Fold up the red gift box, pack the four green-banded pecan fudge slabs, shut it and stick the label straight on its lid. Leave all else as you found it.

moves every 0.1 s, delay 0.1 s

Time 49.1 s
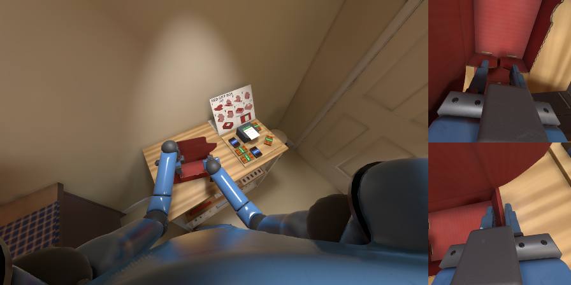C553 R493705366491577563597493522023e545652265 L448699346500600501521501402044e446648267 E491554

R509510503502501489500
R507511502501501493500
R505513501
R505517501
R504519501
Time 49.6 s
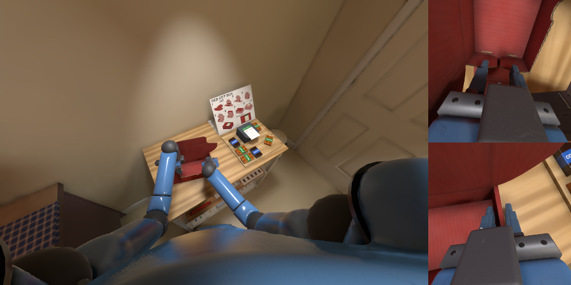C553 R495708367502575566595478521024e543652266 L448699346500600501521501402045e446648267 E491554

R504520501499501498497
R504523501
R504522501500501499506
hold
hold
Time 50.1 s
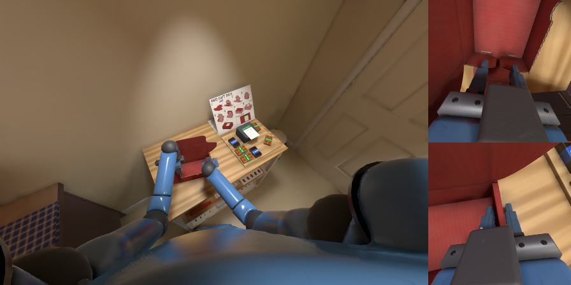C553 R495710367503577564595479522024e542651269 L447699347500600501521501402044e445648268 E491554

R504520502
hold
hold
R504519502503501499510
R504518502503501499505
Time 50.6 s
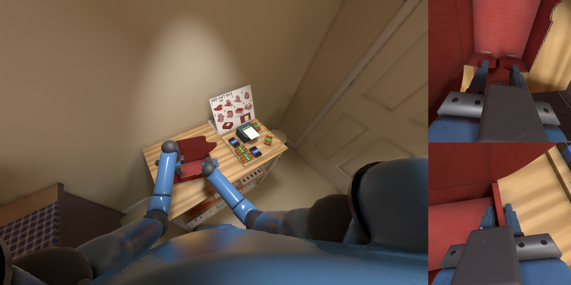C553 R495711367502577563595479522024e542651269 L447699347500600501521501402044e445648268 E491554

hold
hold
R503516502
hold
R503515502503501501500 L499505501
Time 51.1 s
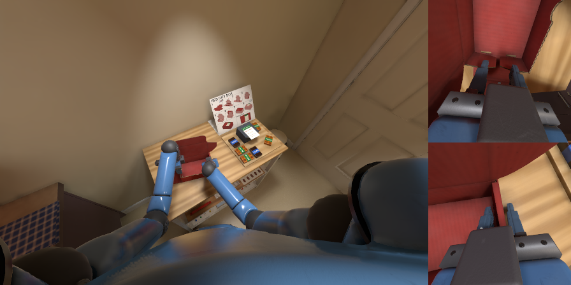C553 R495711367503578563595479522029e542651269 L447699347500600501521501402044e445648268 E491554

R499510502502501507500 L499498501
R495505501501501513500 L499491501
R496503501502501510500 L500491502
L500496501
hold
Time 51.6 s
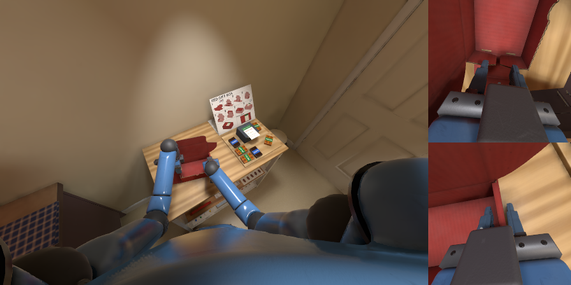C553 R494711365493579561597491522029e544652266 L447696345500600500521500402045e446648266 E491554

hold
hold
hold
L500502502
L499502502
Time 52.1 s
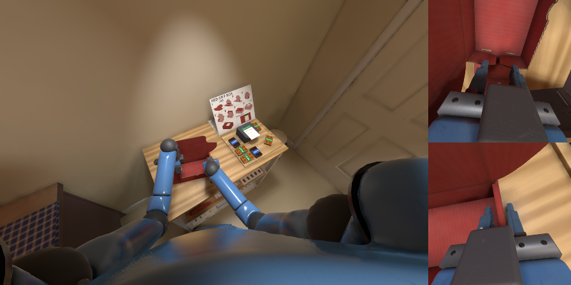C553 R494711366493578562597491522029e544652266 L447696345500600500521500402045e446648267 E491554

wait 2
L500501502
hold
L496496497501492499540
L488488491503478497540
L483486488503469495540
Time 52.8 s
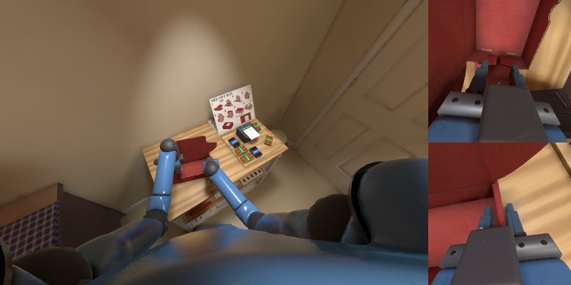C553 R494711366493578562597491522029e544652266 L447695345501600501526501403045e445648266 E491554

L482490491500466491540
L483494495498466488540
L484496496498466487528
L486496497497466487500
L490495499496467486500
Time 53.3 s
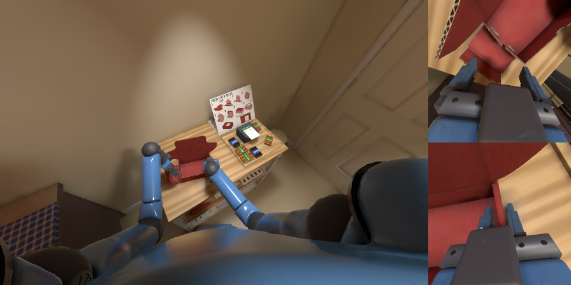C553 R494711366493578562597491522029e544652266 L438690340516598506578491437094e441650260 E491554

L493494502495468485500
L494494503495468484500
L494495504495468483500
L494497504495468483500
L495510503496474485500
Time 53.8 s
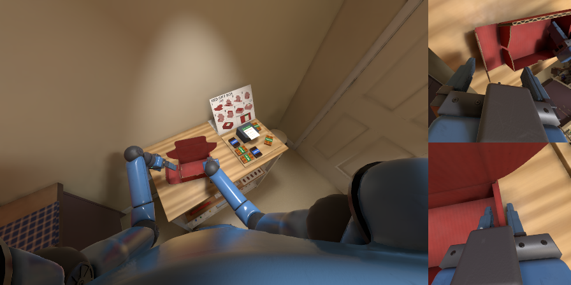C553 R494711366493578562597491522029e544652266 L434686340538591515592462495094e437650258 E491554

L496531502498484487500
L499544502500493489500
L505546503501498493500
L511535504501500496500
L515516504501500498500
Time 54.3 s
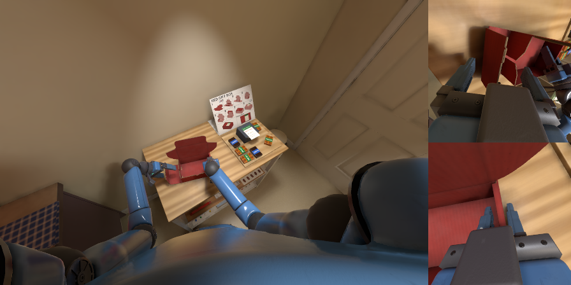C553 R494711366493578562597491522029e544652266 L434704342554581525578442521094e437650256 E491554

L514498504502500497500
L511485504502500494500
L511477504502500491500
L514476505503500488500
L518480506503500487500
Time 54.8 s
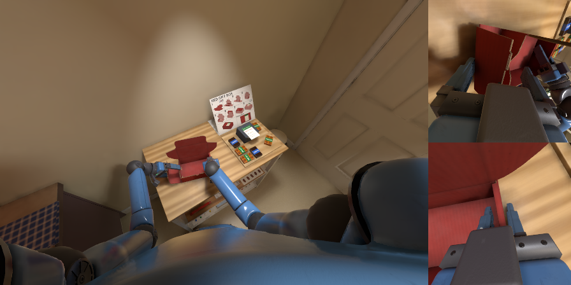C553 R494711366493578562597491522029e544652266 L440700343561575527573434519094e437651255 E491554

L521485506503500488500
L521490507503500490500
L520496506501500494500
L515500505500500497500
L508501503
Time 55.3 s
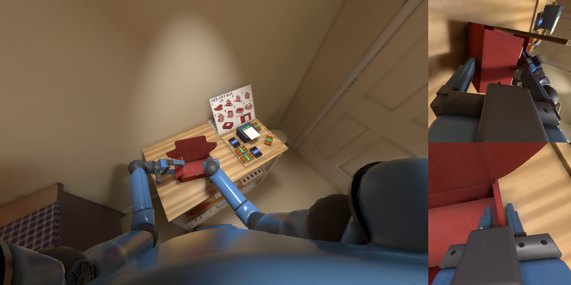C553 R494711366493578562597491522029e544652266 L450693346573561530559421516094e438651255 E491554

hold
hold
L499502501500500499461
L498503501
L497505501500500501500
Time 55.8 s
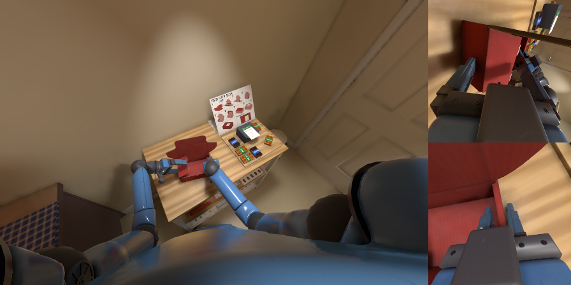C553 R494711366493578562597491522029e544652266 L452693346574560530558420516094e438651255 E491554

L496508500500500503500
L496509500499500505500
L496509501498499508500
L499508504500496515500
L502506506503493521500
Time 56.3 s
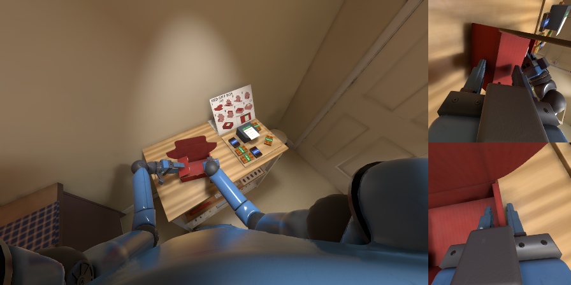C553 R494711366493578562597491522029e544652266 L450697346569566530564425517055e438651255 E491554

L502505508505491523500
L501505510506492523500
L500506511506493524500
L499507511506494525500
L499508510507495524500
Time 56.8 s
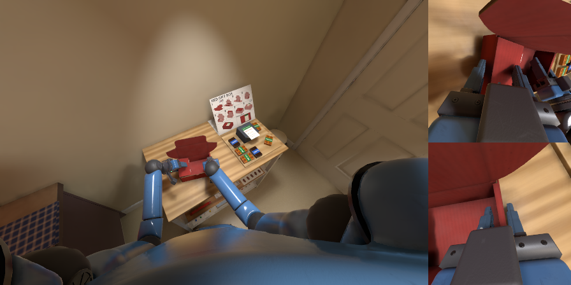C553 R494711366493578562597491522029e544652266 L451700350531585543587457523055e444652246 E491554

L499507510507496522500
L499504507505498513500
hold
hold
L498503503503500503467
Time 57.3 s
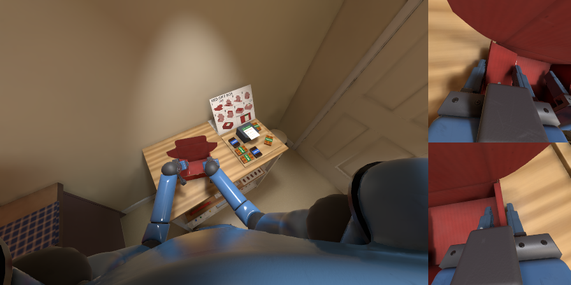C553 R494711366493578562597491522029e544652266 L450702354502585553595483525055e445652243 E491554

L495505505506499506500
L492507505507499508500
L489510504506499511500
L489509503503499513500
L491506501500499514500
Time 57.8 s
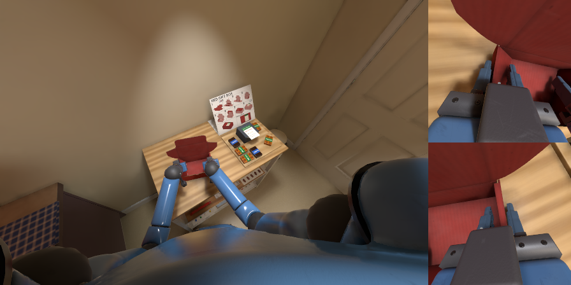C553 R493711366493578562597491522029e544652266 L447704355491579560597492525027e445653241 E491554

L491509500497499515500
L489511500496499515500
L489511499496499513500
L491509499496499511500
L493511499
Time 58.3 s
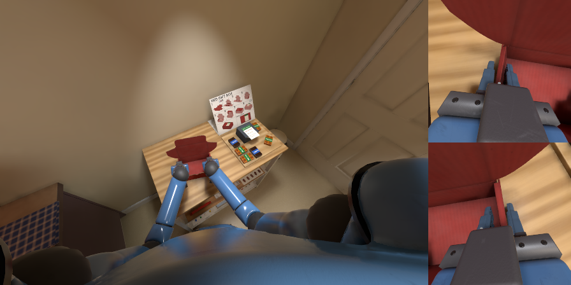C553 R493711366494578562597491521029e543652266 L444707355471576558595518525023e446652244 E491554

L494514498498499503500
L494516498
L494517498
L494521498
L494523499
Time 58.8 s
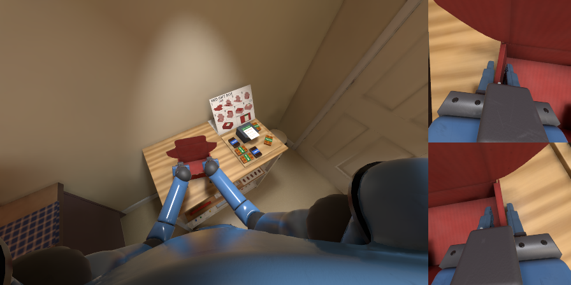C553 R493711366494578562597491521029e543652267 L443710356468575558595521525024e446652246 E491554

L494522499499500501496
hold
L494519500
hold
hold
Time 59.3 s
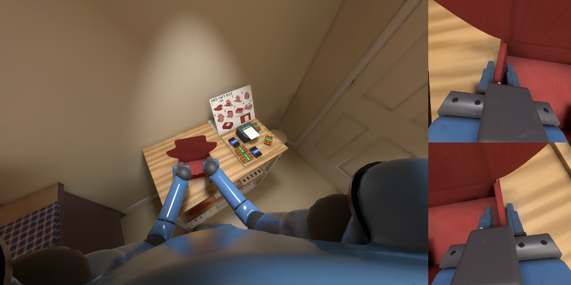C553 R493711367494578562597491521029e543652267 L443711356468577555595521525024e446652247 E491554

hold
L494518500502500502510
L494518500502500502505
hold
hold
hold
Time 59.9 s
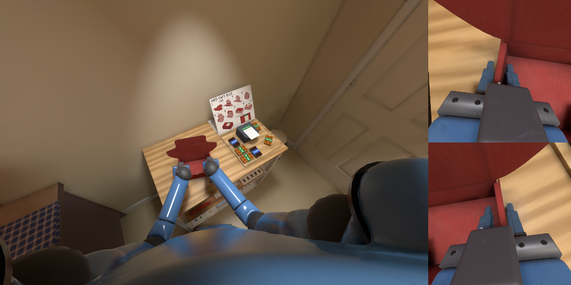C553 R493711367494578562597491521029e543652267 L443711356468577555595521525032e446652247 E491554

hold
hold
hold
L497514501504500498500
L501508502506500491500
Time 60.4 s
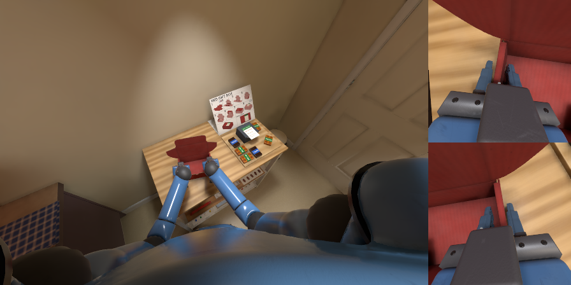C553 R493711367494578562597491521029e543652267 L443711356469578554595521524029e446652247 E491554

L502505503507500489500
L501505502
hold
L498507501
hold
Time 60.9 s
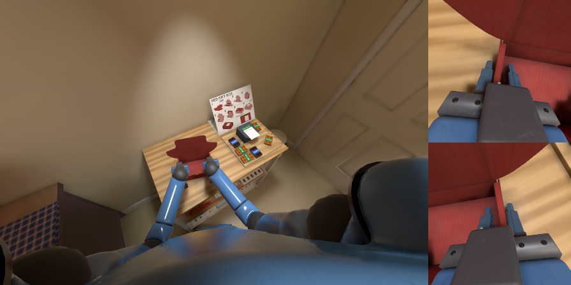C553 R493711366494578562597491521029e544652266 L445711356478578558596509525029e446652244 E491554

R500503504501499501539 L497504500502499500511
R498497508501497502500 L496498500502499499500
R498487507498496504500 L497488497500500496500
R499474498493498505500 L501475494496500492500
R501468488487500503500 L502466487491500491500
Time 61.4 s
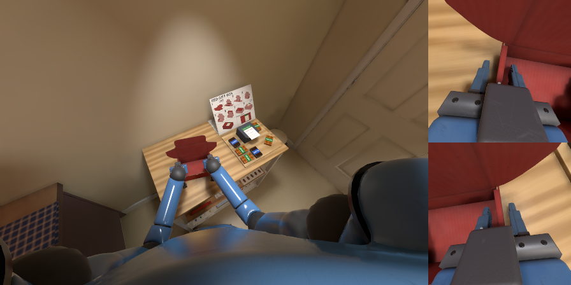C554 R493706366488580559597495525044e544652265 L445707353481580557597505526040e446652241 E491554

R503468484482500499500 L498463480486500492500
R508465477485500497500 L501467484487504495500
R516459467494500498500 L510478496493511499500
R517466469500500500500 L517485505498516500500
R510483484 L520487506499518500500
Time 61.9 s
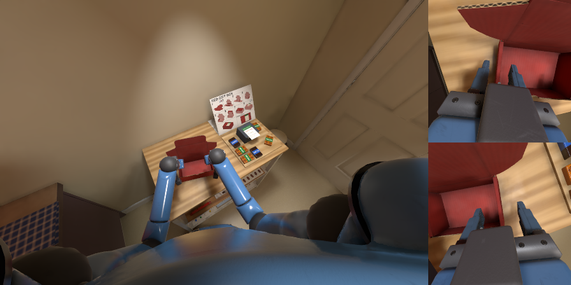C554 R498686354489590542597500526068e546652265 L448691348493590544599500515040e446652243 E491554

L520486506500518500500
R500501500 L519487507500517500500
L514491506500513500500
L506496503
L501499500500502499500
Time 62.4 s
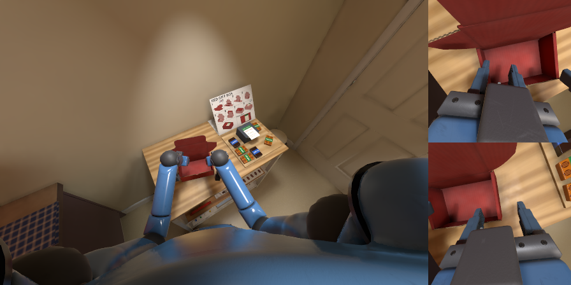C554 R499684352489590543597500525068e547652261 L457684351506590544599501486040e446652248 E491554

L500500499
hold
hold
R500500500
L500500499
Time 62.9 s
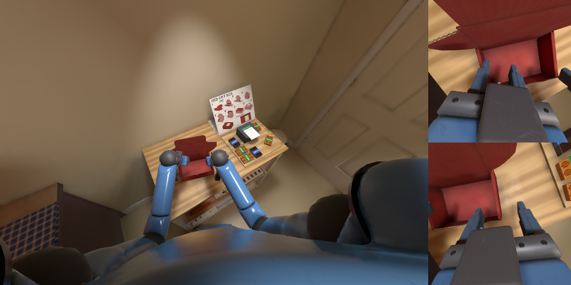C553 R499684352489590543597500525068e547652262 L456684352507590544599500485040e446652249 E491554

hold
R501499499
hold
hold
B500499501
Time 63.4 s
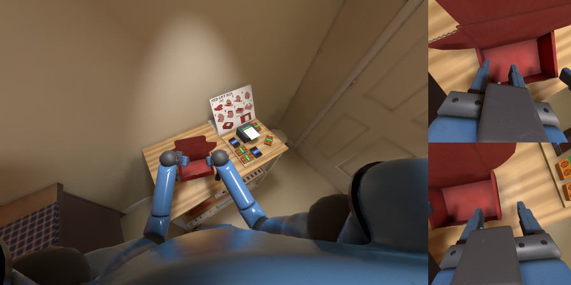C554 R500684352489590543597500525068e547652261 L456684351507590544599500485040e446652249 E491554

B501496509
B503491523
L501500500 B505484538
R501501501 B506478551
B507474561
